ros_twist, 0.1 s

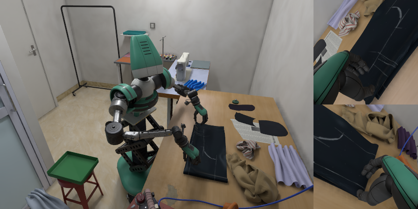R 572 -203 875, -10 -3 -100, 94 31 -10, 36, tips 15 21 124, 24 72 125, 6 72 125, -10 40 66, -21 39 60. L 434 189 872, -10 0 -100, -99 4 10, 36, tips 15 -21 124, 21 -72 125, 4 -72 125, -13 -73 122, -28 -74 110. Base. Camera 904 -955 1731, -52 69 -51, 80 60 -1

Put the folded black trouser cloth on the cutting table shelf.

right_twist: {linear: {x: 0.004, y: -0.009, z: 0.003}, angular: {x: 0.00, y: 0.00, z: 0.00}}
right_gripper: {position: 0.036}
right_thumb: {thumb_x: 0.000, thumb_y: 0.000, thumb_z: 0.000}
right_index: {index_x: 0.000, index_y: 0.000, index_z: 0.000}
right_middle: {middle_x: 0.000, middle_y: 0.000, middle_z: 0.000}
right_ring: {ring_x: 0.000, ring_y: 0.000, ring_z: 0.000}
right_little: {little_x: 0.000, little_y: 0.000, little_z: 0.000}
left_twist: {linear: {x: 0.000, y: 0.000, z: 0.000}, angular: {x: 0.00, y: 0.00, z: 0.00}}
left_gripper: {position: 0.036}
left_thumb: {thumb_x: 0.000, thumb_y: 0.000, thumb_z: 0.000}
left_index: {index_x: 0.000, index_y: 0.000, index_z: 0.000}
left_middle: {middle_x: 0.000, middle_y: 0.000, middle_z: 0.000}
left_ring: {ring_x: 0.000, ring_y: 0.000, ring_z: 0.000}
left_little: {little_x: 0.000, little_y: 0.000, little_z: 0.000}
cmd_vel: {linear: {x: 0.000, y: 0.000}, angular: {z: 0.00}}
